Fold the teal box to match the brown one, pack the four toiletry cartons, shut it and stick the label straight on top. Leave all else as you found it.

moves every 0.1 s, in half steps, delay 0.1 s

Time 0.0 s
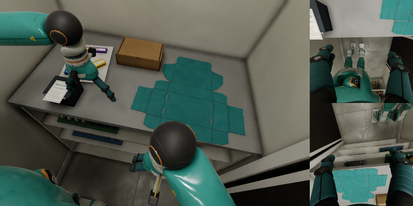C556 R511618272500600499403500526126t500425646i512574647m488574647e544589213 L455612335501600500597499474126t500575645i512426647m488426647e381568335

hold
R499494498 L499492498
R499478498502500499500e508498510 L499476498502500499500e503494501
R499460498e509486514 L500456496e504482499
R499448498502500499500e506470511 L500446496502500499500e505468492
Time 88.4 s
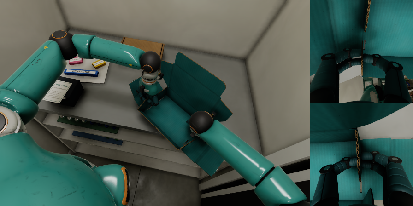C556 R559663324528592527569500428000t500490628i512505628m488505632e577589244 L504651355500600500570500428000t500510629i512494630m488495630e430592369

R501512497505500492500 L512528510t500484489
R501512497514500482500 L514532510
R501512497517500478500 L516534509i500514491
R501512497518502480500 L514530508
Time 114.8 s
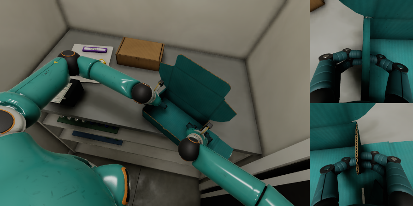C556 R561662324545569556573507432000t500490629i512505630m488505631e580595237 L516659364532582547575509434005t500518629i512495624m488497631e429610367

Ri500485488 Lt500483491i500505499m500520486
L502496499t500484490
L502496499
L502496499i500506497m500520485
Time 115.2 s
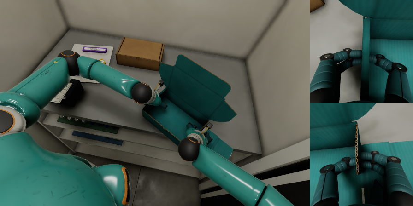C556 R561662324545569556573507432000t500490629i512505630m488505631e580595237 L516659363532582547575508434004t500517630i512495626m488497632e429610367

hold
L502498499
hold
hold
L502506499504500499500
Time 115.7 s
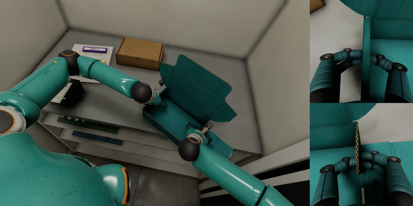C556 R561662324545569556573508432000t500490629i512505630m488505631e580595237 L516658363532582547575508434004t500517630i512495626m488497632e429610367

L502514499509500495500t500487492i500504497m500516488
L502518499511500494500t500489494i500503498m500515490
L501518497509502496500t500490495m500514490
L501516497509502496500t500491496i500503498m500513491
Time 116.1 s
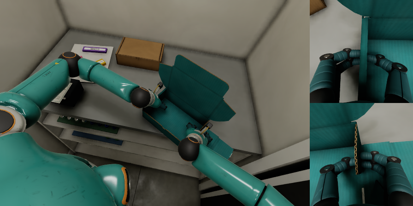C556 R561662324545570556573507432000t500490629i512505630m488505631e580595237 L516661364535577553575511434005t500517630i512494626m488497632e429612366

L501518497511502496500t500492497i500503498
L499526498511500496500m500512492
L499530498511500494500t500490494i500500501m500511494
L499532498
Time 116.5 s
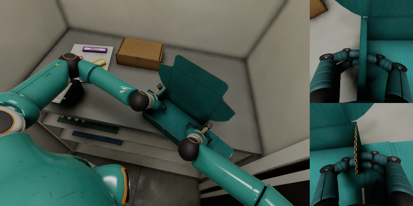C556 R561662324545570556573507432000t500490629i512505630m488505631e580595237 L516661364537575555575512435005t500517630i512494626m488497631e429612366

Lt500491494i500500501
L499532498511500496500
hold
hold
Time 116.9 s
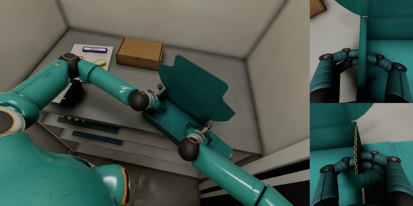C556 R561662324545570556573507432000t500490629i512505630m488505631e580595237 L517661364537575555574512434005t500517630i512493628m488496631e429613366

R503502501500500500500
hold
hold
hold
R501502502t500513493i500487490m500487492 L498524501506498500500
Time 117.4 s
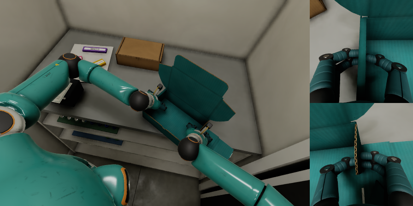C556 R561662324545570555573507432000t500490629i512505630m488505631e580595237 L517661364537575555574512434005t500516630i512493628m488496631e429613366

R499502503503498501500t500505497i500494496m500494497 L498516501501498504500
Rt500499500i500501500m500501500 L498506501500496506500
Rt500498500i500502500m500502500 L500500500497496508500
Rt500497500i500503500m500504500 L499498498498498505500
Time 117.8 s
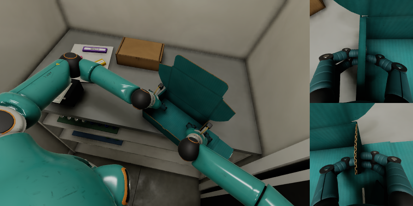C556 R561662324545570556573507433000t500489629i512505630m488505631e580595237 L516661364533579552574513434005t500517629i512493628m488496631e430612366

R502494499t500496500i500504500m500504500
R501464497t500490500i500512501m500514500 L500500500
R498432494499500503500t500483501i500519501m500522499
R492422486492500507500t500486501i500518501m500518500
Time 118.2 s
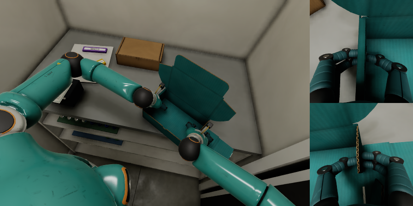C556 R561657324544569557574508433014t500482630i512513630m488514631e580590235 L516661363531580552574514435005t500517630i512492628m488496632e431611366

R490428474483498513500 L500504504t500493496i500499500m500510495
R489442461474496521500t500497500m500503500 L504504522t500494497m500508496
R488456451468494527500e498436467 L509502541t500494496
R487462449463494531500 L511502551t500493496m500509495
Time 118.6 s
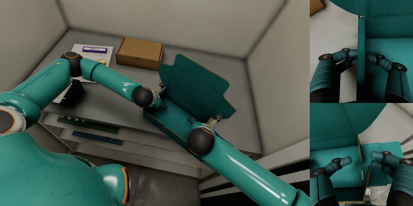C556 R559644318537579548574506433040t500470630i512527631m488528631e581580230 L517661366531580552574514435006t500517630i512492628m488497632e430611366

R486466452464494529500t500501500 L512502553t500492495i500501499m500510494
R489482472477496517500t500501499 L512502553499498498500t500491494i500502499
R496496491492498507500 L510500550t500493495i500501500
L505502530t500494496i500500501m500509495
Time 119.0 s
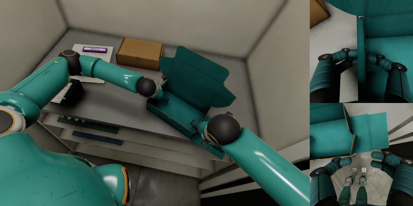C556 R556636308519594529576505435040t500471630i512528631m488528631e580571225 L519661377531580552575513435006t500517630i512492628m488497632e429609367

Lt500493495
Lt500492495i500501499m500510494
R500502500 Lt500491495
Li500502499
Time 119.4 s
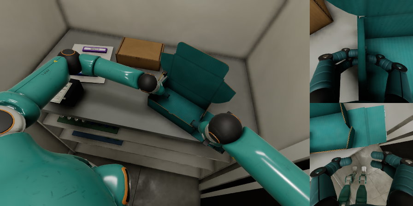C556 R556637308518594529576505435040t500471629i512528631m488528631e580571225 L520661381531580552575513435006t500517630i512492628m488497632e429609367

hold
R499502498
R497500497 Lt500493496i500499500m500509495
hold
hold
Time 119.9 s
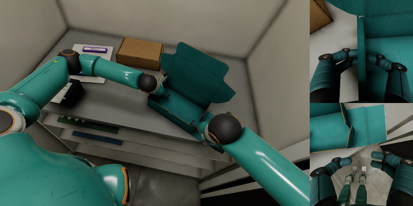C556 R555636307518594529576505435040t500471629i512528631m488528631e580571225 L520661381531580552575513435006t500517630i512491628m488497632e429609367

R502502499 Li500501500
Lt500492495
R521508511494498502500 Lt500496498m500505498
R560518533483494506500 Lt500500501i500499500m500501500
R587528548476492511500 Lt500502500i500498500m500499500
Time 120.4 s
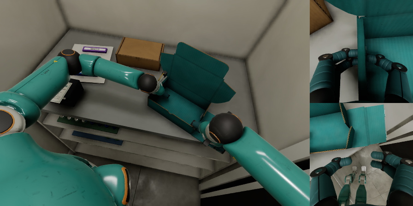C556 R557637308518594528576505436040t500471629i512528631m488528631e580571225 L520661381531580552575513435006t500517630i512491628m488497632e429609367

R591534549476492511500 Lt500503500i500496500m500497500
R572554537481494507500 Lt500504499i500495500m500496499
R539582519491496504500 Lt500507499i500491501m500488499
R501578515 Lt500513500i500483502m500479499
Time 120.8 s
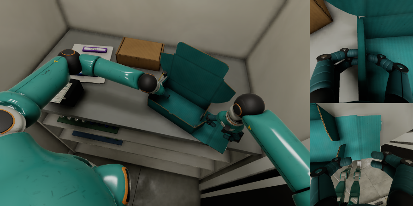C556 R574645318509599512580500440040t500471629i512528631m488528631e579578237 L520661381531580552575513435012t500520630i512488628m488494632e429609367

R471538526 L499500498t500515505i500479508m500476505
R454508537 L498478501i500483506m500478505
R448500539 L498442501
R475490518 L504420494493498505500
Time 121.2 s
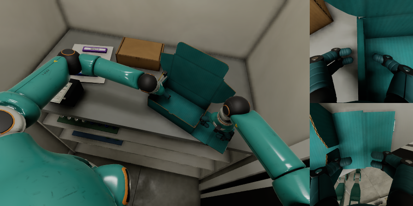C556 R569656324508599511580500440040t500471629i512528631m488528631e576584246 L520657381531580552575513435051t500536634i512467635m488468636e429606367

R524474480e509478477 L513418482485496510500
R558454461500500506500 L519438467472494515500t500499500i500499501
R560436466500498517500 L525460454461492521500t500500499
R556460479497498520500 L528478449455492523500t500501500
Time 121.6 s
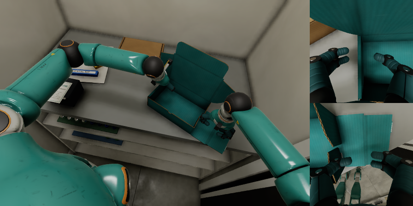C556 R573650322507599511580501440040t500471629i512528631m488528631e577580241 L522643377524587543576510436055t500537635i512465636m488464636e435599367

R560518484496500517500 L529484446454492524500t500501500
R561564487494500511500 L528502449457492523500
R560574490494500507500 L528526455464492518500
R544560492495500504500 L521552466475494514500
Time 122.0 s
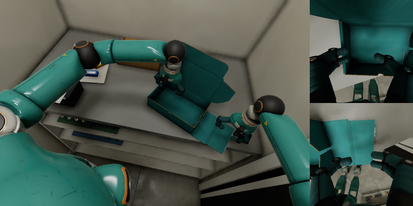C556 R585651318493599508580510441040t500471629i512528631m488528631e579584239 L528640364506599511579502438056t500537635i512464636m488464636e451596362

R518528495 L513574482489498506500
L504572494
L499550498
L500532500
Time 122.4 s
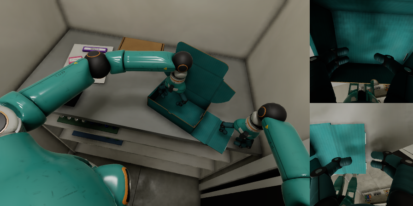C556 R591659317491599506580510440040t500471629i512528631m488528631e578589241 L531654359499600500580500440056t500537635i512464636m488464636e457603358

L500528500
L500520500
L500508500
hold
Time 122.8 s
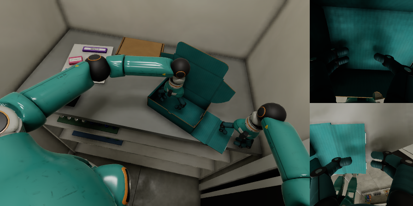C556 R591659317492599506580510440040t500471629i512528631m488528631e578589241 L531660359500600500580500440056t500537635i512464636m488464636e456605357

hold
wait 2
R501498502 L501498502
hold
R500500500
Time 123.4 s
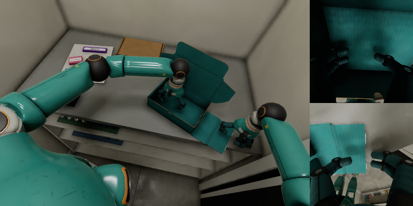C556 R591659317492599506580510440040t500471629i512528631m488528631e578589241 L531660359500600500580500440056t500537635i512464636m488464636e456605357

L500500500
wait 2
L500508500501500502500
L500518500
L500522500501500504500
L500522500
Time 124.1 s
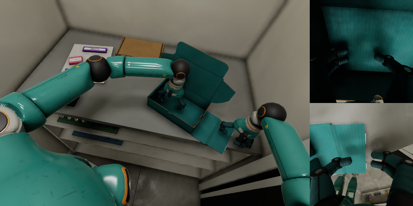C556 R591659317492599506580510440040t500471629i512528631m488528631e578589241 L531662359499600500580501440056t500537635i512464636m488464636e457606357

L500518500503500501500
L496520501
L496520501
hold
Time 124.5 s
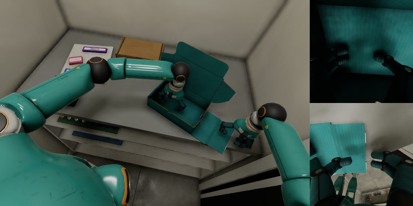C556 R591659317492599506580510440040t500471629i512528631m488528631e578589241 L531664359499600502580502440055t500536633i512464636m488464636e457607356

Lt500502503
hold
L496520501t500503504
L496524501
L494526502t500503504
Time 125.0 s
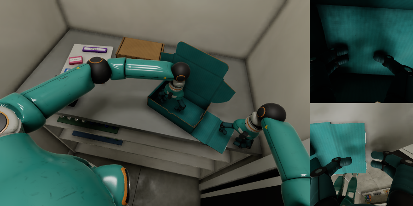C556 R591659317492599506580510440040t500471629i512528631m488528631e578589241 L531664359499600502580502440055t500536633i512464636m488464636e457607356

L494528502t500504504m500501500
L494530502
Lt500505505
hold
Lm500501501
Lt500506505
hold
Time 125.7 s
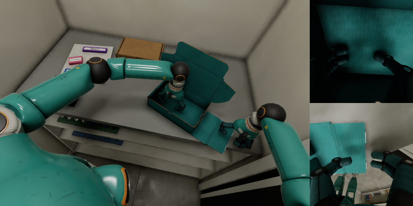C556 R591659317492599506580510440040t500471629i512528631m488528631e578589241 L531664359500600501580501440055t500536634i512464636m488464636e457607356

R502508506
R503520507
R504526509 Lm500502501
R504524509500502500500
R502514506
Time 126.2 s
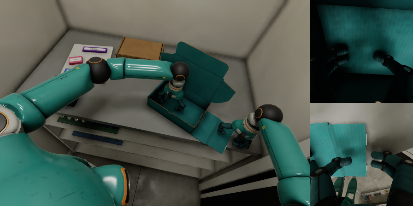C556 R591663318492599506580510440040t500471629i512528631m488528631e577592243 L531664359500600501580501440055t500536634i512464636m488464636e457607356

Lt500506504
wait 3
L496532501
R504500505
hold
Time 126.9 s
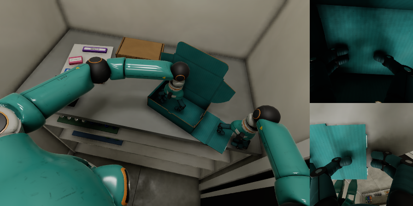C556 R591664318492599506579510440040t500471629i512528631m488528631e577592243 L531664359500600501580501440055t500536634i512464636m488464636e457607356

R502502506 Lt500505503
hold
R503502503
hold
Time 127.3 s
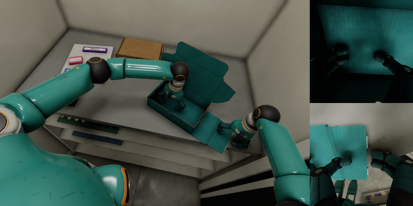C556 R591664318492599506579510440040t500471629i512528631m488528631e577592244 L531664359500600501580501440055t500536633i512464636m488464636e457607356

R503506503 Lm500501501
R503510503
R503512501
R501512502 Lt500504504
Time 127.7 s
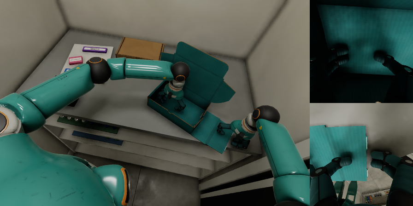C556 R591665318492599506579510440040t500471629i512528631m488528631e577593244 L531664359499600502580502440055t500536633i512464636m488464636e457607356

R501512502 Lm500500501
R503502503
R501502504 Li500499501
Li500499500
hold
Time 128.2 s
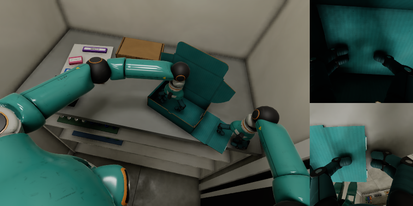C556 R591666318492599506579510440039t500471629i512528631m488528630e577593244 L531664359499600502580501440055t500536633i512464636m488464636e457607356

Lt500504503
Lm500501501
Rm500501500 Li500500501
L494532502
hold
R500504504
R496504506
R493504509
R491504510
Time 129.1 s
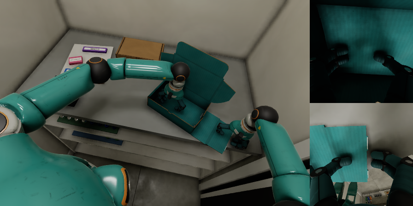C556 R591666319492599506579510440040t500471629i512528631m488529630e577593244 L531664359499600502580502440055t500536633i512464636m488464636e457607356

R491504510m500499501 L496534501
R494504511
R494504511 Lt500503504m500501502
R503502503
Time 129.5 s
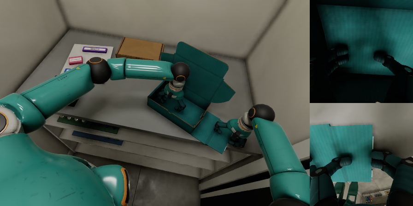C556 R589666320492599506579510440040t500471629i512528631m488529631e576593245 L531664359499600502580502440055t500536633i512464636m488464636e457607356

R504504500
Rm500498500
hold
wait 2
R500498506
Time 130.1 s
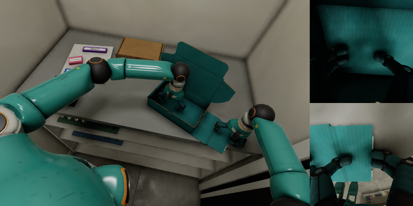C556 R589666320492599506579510440040t500471629i512528631m488528631e576593245 L531664359499600502580502440055t500536633i512464636m488464636e457607356

R497492508
R497486508m500498500 Lt500503503
R497482508m500497499 Li500501501
R497480508
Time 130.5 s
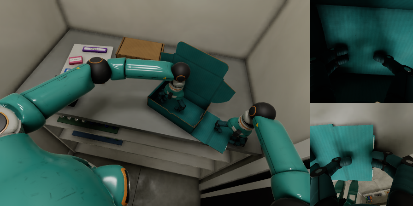C556 R588663321492600506579510440041t500471629i512529631m488530632e576592245 L531664359499600502580502440055t500536633i512464636m488463636e457607356

R495480508i500498499
R492478512m500496498 Lm500502501
R490478512
R487478516i500497499m500495498
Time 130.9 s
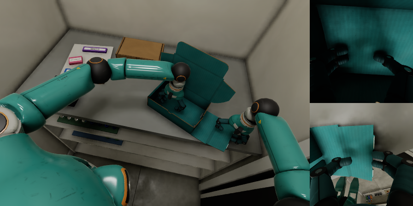C556 R588658321492600506579510440042t500471629i512530631m488530631e576590245 L531664359499600502580502440055t500536633i512464636m488463636e457607356

R485480516m500494498
R483482517i500496499
R482484520i500495499m500493498
R480484520m500492497
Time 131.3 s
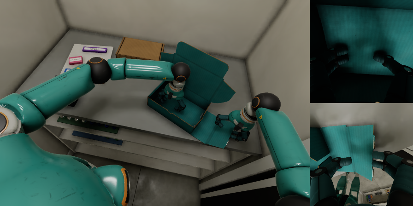C556 R585653323492600506579510440042t500471629i512530631m488531631e576587246 L531664359499600502580502440055t500536633i512464636m488463636e457607356

R480486520 Lm500503501
R480488520i500496499m500493498
R482492520i500498500m500497500
R492494512i500501500m500503501 Lm500503502
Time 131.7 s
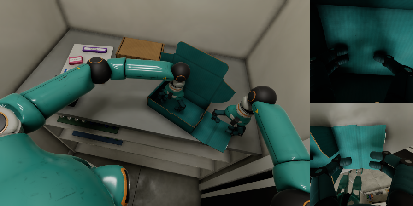C556 R581650326492600506579510440036t500471629i512526630m488524629e574586249 L531664359499600502580502440055t500536633i512464636m488464636e457607356

Ri500502501m500504502
Rm500504501
Rm500502501
Ri500501500 Li500501501
hold
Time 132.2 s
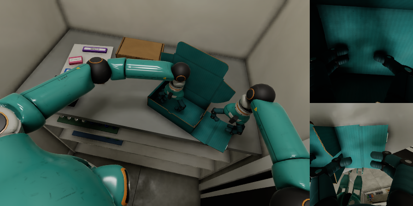C556 R580649327492599506579510440039t500471629i512527631m488527630e574585249 L531664359499600502580502440055t500536633i512464636m488464636e457607356

R503506503
Lt500502504
R503506503
Lm500502501
L494534502
hold
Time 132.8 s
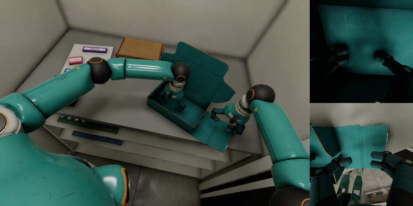C556 R580649327492599506579510440039t500471629i512528631m488528630e574585249 L531664359499600502580502440055t500536633i512464636m488464636e457607356

R514504492504500500500t500498500i500502500m500502500
R534508472515498501500 Lt500502503
R546522459518498502500m500502500
R544538464513500501500
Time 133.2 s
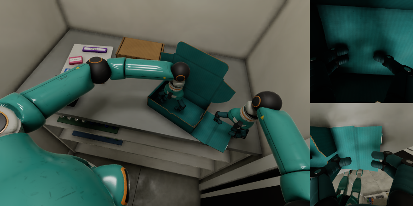C556 R586651322491599515580516442042t500469629i512529631m488529631e578587240 L531664359499600502580502440055t500536633i512464636m488464636e457607356

R531552480
R513562495
R490556512
R466532530
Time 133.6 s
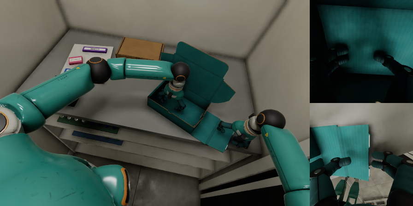C556 R589662319491598517579517442043t500469629i512530631m488530631e580591236 L531664359499600502580502440055t500536633i512464636m488464636e457607356

R460498535504498505500
R461468532513496518500 Li500501500
R460448530517496521500i500493499m500492499 Li500501500
R455440528509498514500i500490498m500489498 Lt500507504m500502501
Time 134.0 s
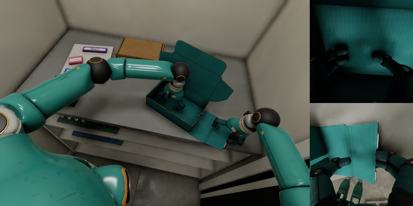C556 R584659323484596523578526443051t500469629i512537631m488538632e579593238 L531664360498600503580503440050t500531632i512464636m488464636e457607356

R451440527i500490498 Lt500509504
R456440525501500502500m500498500
R449450528 Lt500509504i500500501
R439462530501500502500e490472523 Lt500509504m500501502
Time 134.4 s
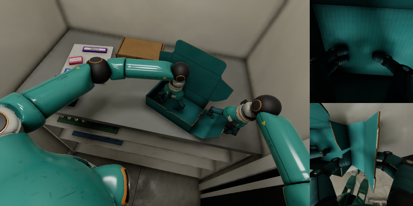C556 R572645329481595525578530445042t500469629i512528630m488529630e579588239 L531664360498600502580503440051t500533632i512465635m488465635e457607356

R436476533i500498500m500501500 Lt500510504
R434486536 L499534498t500510503m500500502
R433500536 Lt500510503i500499502
R433508536i500499500 Lt500510503
